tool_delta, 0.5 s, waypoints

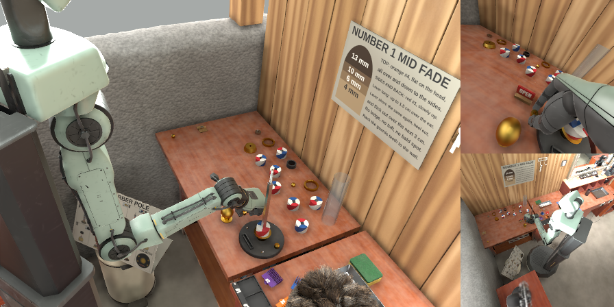R 103 1022 906, -11 98 19, 87 0 49, 4, tips 20 38 149, 22 70 150, 8 53 81, -13 50 73. Base. Camera 1836, 3 64 77, 100 -5 0

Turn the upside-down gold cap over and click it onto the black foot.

R545497467501469489496t501507498i501495498m500500500r500500499 B500500500
